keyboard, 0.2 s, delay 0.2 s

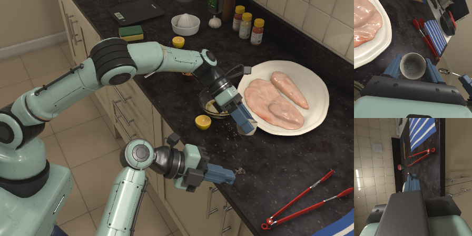R 119 681 491, 92 38 3, -35 87 -34, 1. L 206 727 701, 60 55 -59, -31 -52 -80, 59. Camera 1722, 0 70 71, 100 0 0

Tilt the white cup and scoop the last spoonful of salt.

R> x1 L> f13 s1 i8 l1 x11
